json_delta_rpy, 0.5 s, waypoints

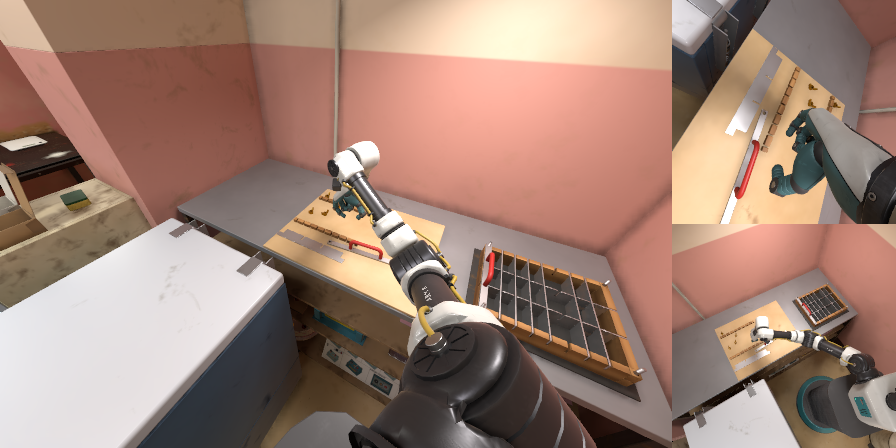R 457 -551 145, -36 -14 -92, 93 5 -37, 32, tips 16 15 111, 15 80 113, 6 44 74, -10 41 66, -21 39 60. Base. Head -45 38. Camera 67 -68 630, 53 -56 -64, -71 -70 2

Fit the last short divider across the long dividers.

{"arm": {"position": {"x": 29.9, "y": 22.9, "z": 0.5}, "rotation": {"roll": 2.1, "pitch": -6.0, "yaw": -21.6}, "grip": 0.30, "thumb": {"thumb_x": -0.1, "thumb_y": 0.1, "thumb_z": -3.6}, "index": {"index_x": 0.7, "index_y": -1.2, "index_z": -5.0}, "middle": {"middle_x": 0.0, "middle_y": 0.0, "middle_z": 0.2}, "ring": {"ring_x": 0.1, "ring_y": -0.2, "ring_z": 0.2}, "little": {"little_x": 0.3, "little_y": 0.2, "little_z": 0.3}}, "base": {"forward": -0.1, "left": 0.0, "turn_left": 0.0}}
